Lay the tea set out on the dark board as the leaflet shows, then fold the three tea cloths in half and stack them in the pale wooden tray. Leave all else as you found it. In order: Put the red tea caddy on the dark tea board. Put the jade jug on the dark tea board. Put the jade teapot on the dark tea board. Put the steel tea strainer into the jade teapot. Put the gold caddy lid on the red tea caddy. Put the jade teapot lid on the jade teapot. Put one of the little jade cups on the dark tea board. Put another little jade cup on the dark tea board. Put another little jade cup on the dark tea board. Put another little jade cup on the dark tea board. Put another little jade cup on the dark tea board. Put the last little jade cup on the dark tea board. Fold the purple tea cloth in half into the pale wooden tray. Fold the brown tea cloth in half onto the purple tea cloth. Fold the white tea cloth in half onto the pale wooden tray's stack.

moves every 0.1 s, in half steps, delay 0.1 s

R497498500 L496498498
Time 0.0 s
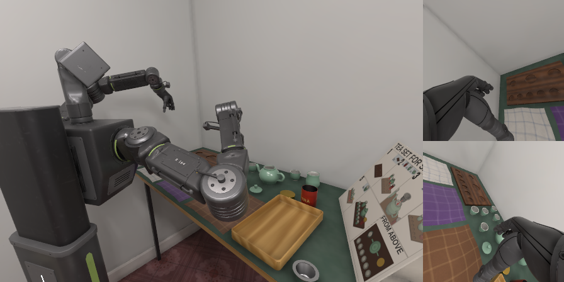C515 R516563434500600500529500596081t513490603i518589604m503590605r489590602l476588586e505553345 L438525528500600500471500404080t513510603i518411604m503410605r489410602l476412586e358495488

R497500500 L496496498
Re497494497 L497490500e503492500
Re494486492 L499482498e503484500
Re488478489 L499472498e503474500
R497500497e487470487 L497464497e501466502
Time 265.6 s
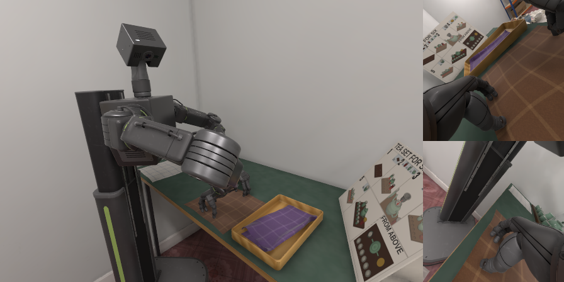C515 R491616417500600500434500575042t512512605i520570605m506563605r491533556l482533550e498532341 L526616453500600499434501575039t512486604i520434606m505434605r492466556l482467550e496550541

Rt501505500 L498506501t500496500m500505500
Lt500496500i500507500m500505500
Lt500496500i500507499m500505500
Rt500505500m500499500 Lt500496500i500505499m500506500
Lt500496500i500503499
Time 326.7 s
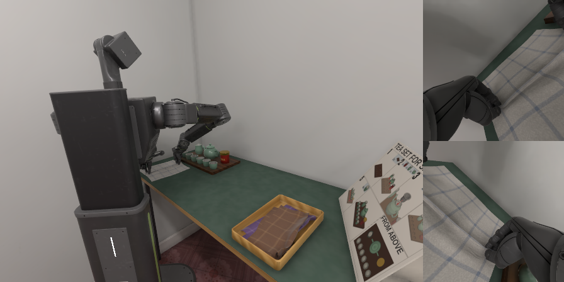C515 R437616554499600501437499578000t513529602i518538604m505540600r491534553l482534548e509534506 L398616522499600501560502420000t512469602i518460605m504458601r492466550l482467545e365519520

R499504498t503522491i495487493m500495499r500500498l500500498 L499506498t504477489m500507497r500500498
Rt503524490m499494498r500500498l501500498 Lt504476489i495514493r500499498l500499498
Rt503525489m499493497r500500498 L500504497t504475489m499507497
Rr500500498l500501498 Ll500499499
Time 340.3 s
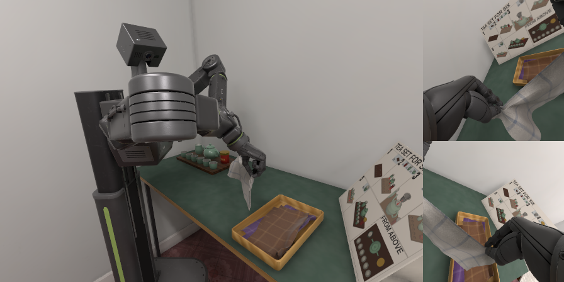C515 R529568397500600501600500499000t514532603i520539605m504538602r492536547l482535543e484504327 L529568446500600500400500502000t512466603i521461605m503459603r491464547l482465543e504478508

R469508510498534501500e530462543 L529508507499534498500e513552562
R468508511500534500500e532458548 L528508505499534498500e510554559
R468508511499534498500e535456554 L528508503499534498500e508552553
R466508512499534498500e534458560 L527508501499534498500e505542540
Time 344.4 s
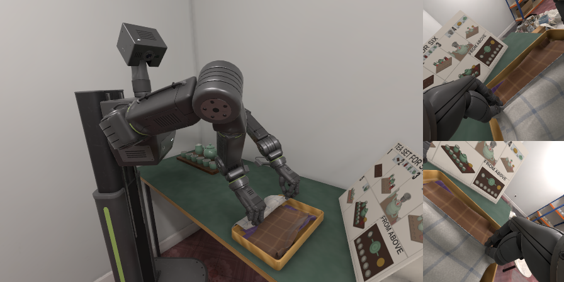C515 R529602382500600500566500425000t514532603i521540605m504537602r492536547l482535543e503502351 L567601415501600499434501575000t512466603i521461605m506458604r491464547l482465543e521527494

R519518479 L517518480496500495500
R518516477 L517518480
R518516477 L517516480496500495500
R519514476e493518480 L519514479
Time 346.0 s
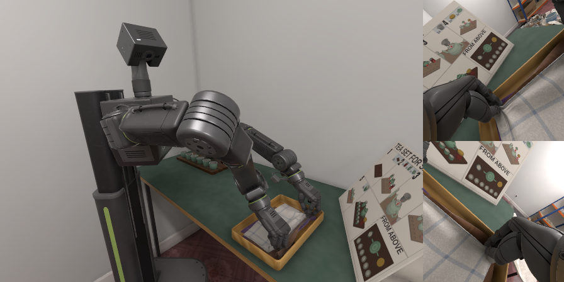C515 R542610368500600500566500425000t514532603i521540605m504537602r492536547l482535543e498515338 L579610401503600496434505575000t512466603i521461605m506458604r491464547l482465543e516543473

L497498503
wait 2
Rt501522490i495488494m500494496r500500501 Lt504478489i494511494m499509495
Rt500511496i498498499m500503500l501499503 Lt502490496i498502498m499501498r500501503l501501503
Rt499498500i500509500m501513502r500499504l501497504 Lt501504501i499491501m501492501r500502507l501502505
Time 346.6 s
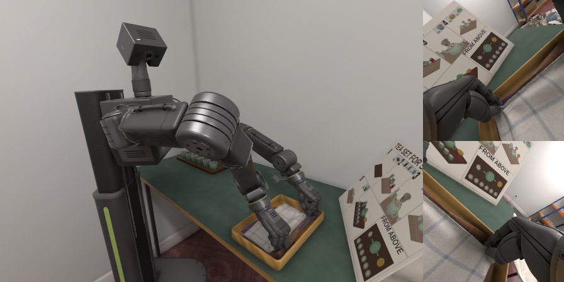C515 R542610368500600500566500425000t514532603i520540605m504537602r492536547l482535543e498515338 L579610400504600496434505575000t512466603i521461605m504458604r491464547l482465543e516543473

Rt498493501i501513501m501516503r500498504l500499503 Lt501509502i499488501m503489502r500501505l501502506
Rt498491502i500515501m501515503l500500502 Lt501511502i499487500m502489501
Rt499493502i499508500m501507501r500500502l500500501 Li499492500m501494501r500500502l500501502
Rt500498501i499502500r500500502l500500501 Lt500503500l500500501
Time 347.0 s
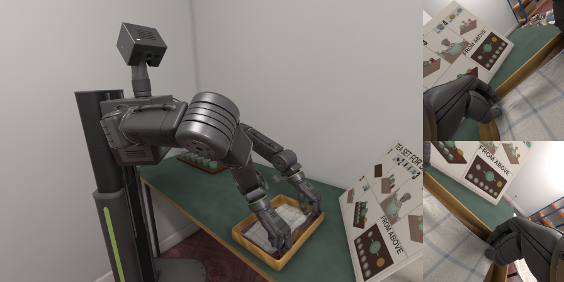C515 R541610368500600500566500425012t513527604i521552606m505551605r492534551l482533547e498515338 L579610401504600496434505575011t512473604i521450605m505448605r492466553l482467549e516543473

Ri500498499l500500501 Ll500500501
Rm500502501r500500502l500500501 Lm500499500r500500501
Rm500503501l500500501 Li500501500
Rr500500502l500500501
Rl500500501
Rm500503501r500499501
hold
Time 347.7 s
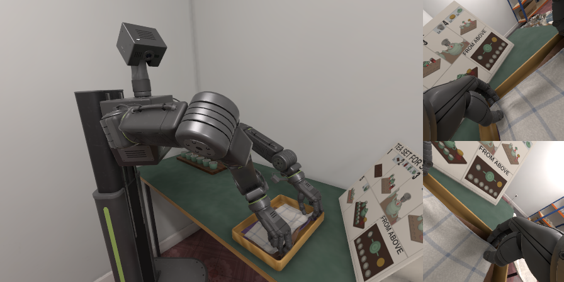C515 R541610368500600500566500425016t513525605i520553605m505553605r492534555l482533549e498515338 L579610401504600496434505575016t512475604i520447605m506446605r492466555l482467550e516543473

Rl501500501 Lm499499501
R500494500 L496494501
R500488500m500503501e491504489 L497486500e500506503
R500476500e485506482 L498476501e502506506
R500468500 L496468501e502504514
R497458503m500499499 L491458505m501501499e506496523
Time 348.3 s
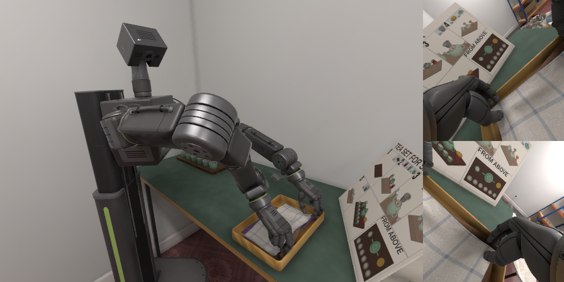C515 R542608367500600500566500425017t513525605i520553605m505556606r492534555l482533550e497515337 L579608400504600496434505575016t512475604i520447605m505446606r492466555l482467550e516543474

R495454507m500498499 L485452510
R488454517 L480452517501500502500
R484456524e499470506 L474456522
R477460529e504466515 L469460526503500503500
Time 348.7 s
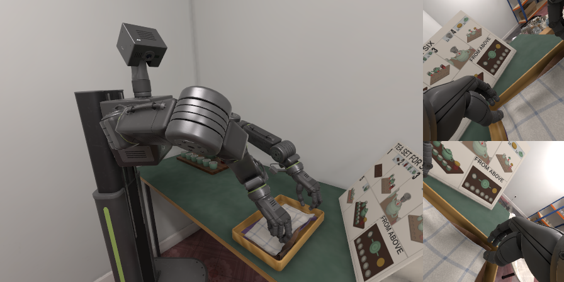C515 R541601369500600500566500425016t513525605i520553605m505554605r492534555l482533550e494512335 L577601402504600497434505575016t512475604i520447605m506447605r492466555l482467550e518541479

R477460532e506468516 L466462528
R476460533e503476510 L466462528501500504500
R476462533e503478510 L466462528501500504500
R476462533e507468520 L466462528
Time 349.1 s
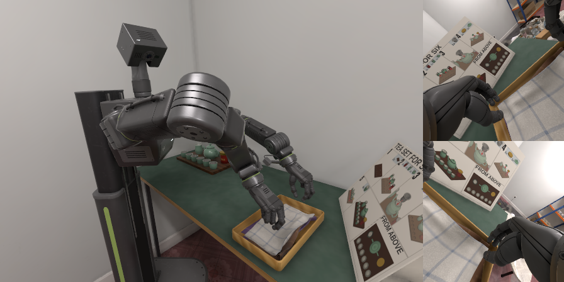C515 R537594375501600500566500425016t513525605i520553605m505554605r492534555l482533550e495506337 L572594407502600498434503575016t512475604i520447605m506447605r492466555l482467550e520535490

R476464533e509458529 L468462527503500503500
R479464531e509452536 L469464526503500503500
R480470527e507460530 L474470522503500503500
R484476521e505466525 L478476518
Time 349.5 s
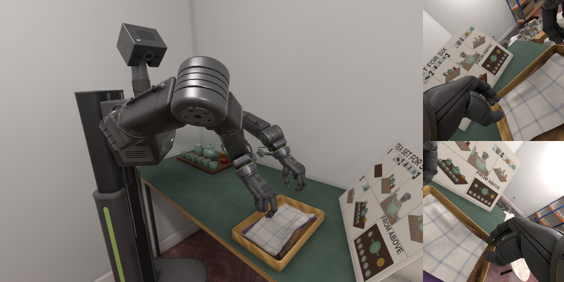C515 R534589379501600500566500425016t513525605i520553605m505554605r492534555l482533550e496501340 L567589410501600499434502575016t512475604i520447605m506447605r492466555l482467550e520532495

R489482515e503476519 L483482511
R494490508e502486512
L495494504501500502500
R497498503
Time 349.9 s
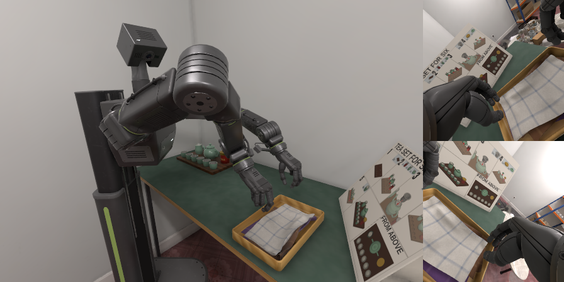C515 R532586381500600500566500425016t513525605i520553605m505554605r492534555l482533550e496496343 L565586412501600499434501575016t512475604i520447605m506447605r492466555l482467550e520530498

hold
hold
R497494497500498500500t500495500i500506500m500505500 L489494509500498500500t500506500i500494500m500494500
R496488493500496500500t500489500i500511500m500511500 L481488518500494500500t500511500i500488500m500488500
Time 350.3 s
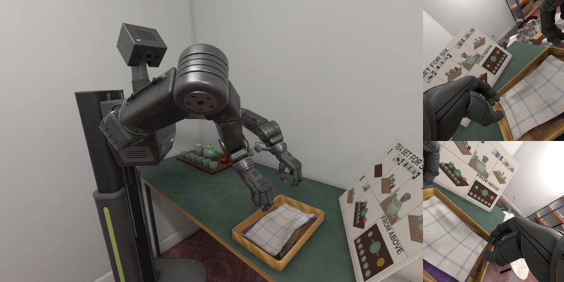C515 R532586381500600500566500425018t513524605i520555605m505555605r492534555l482533550e496496343 L565586412500600500434500575018t512477604i520446605m506446605r492466555l482467550e520529498

R497480484500492500500t500484499i500516500m500515500 L469480531500490500500t500516500i500483500m500484500
R498472478500488500500t500482499i500517500m500517500 L456472544500484500500t500517500i500482500m500482500
R497464468500486500500t500482500i500518500m500518500 L442464556500478500500t500518500i500482500m500482500
R498458463500482500500t500482500i500517500m500518500 L433458566500474500500t500518499i500483499m500482500
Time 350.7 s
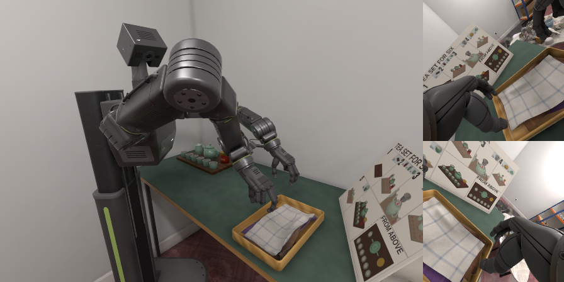C515 R532583379500600500570500428053t513507604i520572605m505572605r492534555l482533550e493494340 L560583418500600500429500570054t512493605i520427605m506427605r492466555l482467550e519528504

R497454459500482500500t500485499m500515500 L427454571500472500500t500514499i500487499m500486500
R498452457500480500500i500507499e436482451 L424452574501470502500e476468572
R498452457498480501500 L425452575501470502500t500503499e472468567
R498452457498480501500 L425452575501470502500e471468563
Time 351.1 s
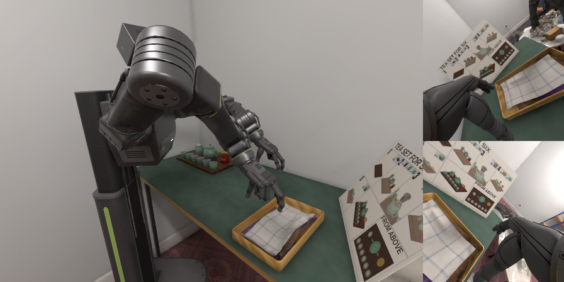C515 R532575371500600501577500436081t513490603i520588605m505589605r492534555l482533550e483491332 L549575429501600499418501558080t512510604i520411604m506411605r492466555l482467550e516524516

R498452457500480500500e431510448 L425454575501470502500e466456559
R498452457500480500500e428524445 L426454574501472502500e465432552
R498458463500482500500e434540448 L431458567501474502500e466418544
R497462466500484500500e446542457 L439462558503476503500e463418533
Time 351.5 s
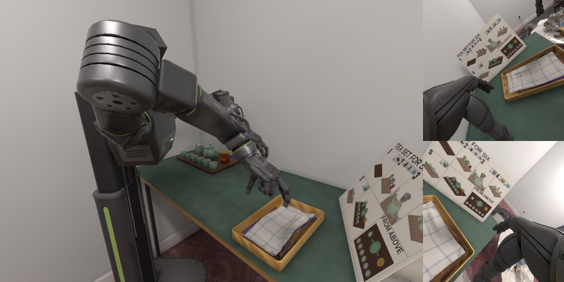C515 R532567364499600501584501446081t513490603i520589605m505590605r492534555l482533550e470491323 L537567442501600499410502543080t512510603i520411604m506410605r492466555l482467550e511516527

R497472474500488500500e460538468 L452470548503480503500e469434523
R500478482e474530478 L467478535503486503500e477452516
R500488490499496498500 L479488522501492502500e485472510
R499494496
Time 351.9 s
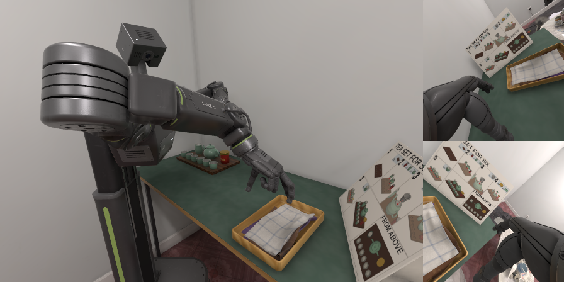C515 R532563360499600501588501452081t513490603i520589605m505590605r492534555l482533550e461499316 L529562450501600500406501533080t512510603i520411604m506410605r492466555l482467550e505504533

hold
hold
hold
hold
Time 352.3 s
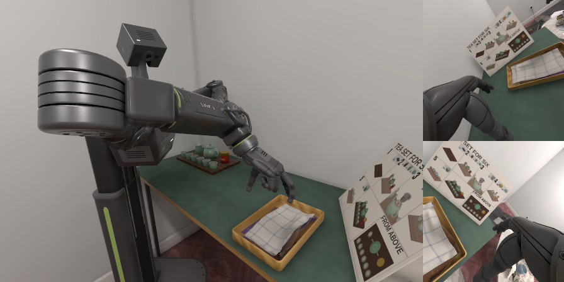C515 R532562359500600500588500452081t513490603i520589605m505590605r492534555l482533550e461499316 L529562450500600500405500533080t512510603i520411604m506410605r492466555l482467550e505503533

hold
hold
hold
hold
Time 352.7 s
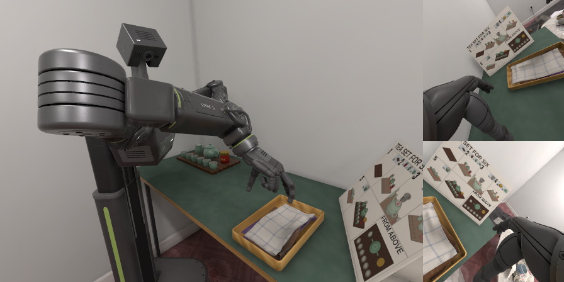C515 R532562359500600500588500452081t513490603i520589605m505590605r492534555l482533550e461499316 L529562450500600500405500533080t512510603i520411604m506410605r492466555l482467550e505503533

hold
hold
hold
hold
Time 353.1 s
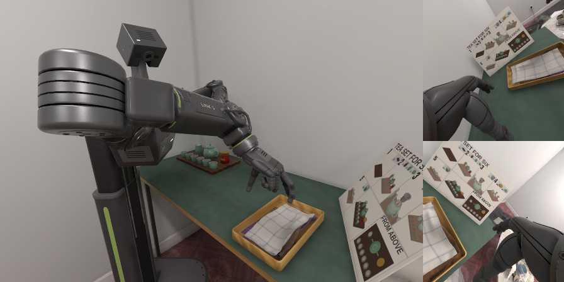C515 R532562359500600500588500452081t513490603i520589605m505590605r492534555l482533550e461499316 L529562450500600500405500533080t512510603i520411604m506410605r492466555l482467550e505503533

done
